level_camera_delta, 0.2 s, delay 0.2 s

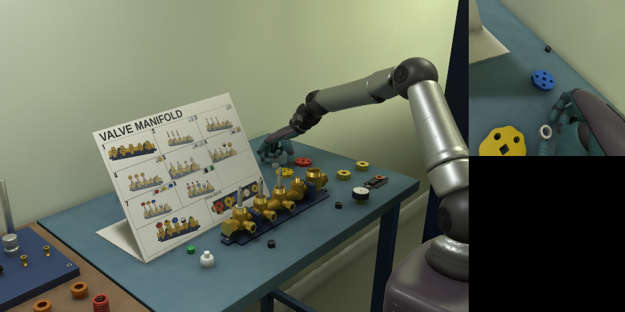R 118 630 1429, -6 99 -13, -91 0 42, 19, tips 17 23 107, 17 71 108, 6 44 74, -10 40 66, -22 39 60. Base. Camera 632, 0 38 92, 100 1 0

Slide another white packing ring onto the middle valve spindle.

R499506500500500500501t500500500i500500500m500500500r500500500l500500500
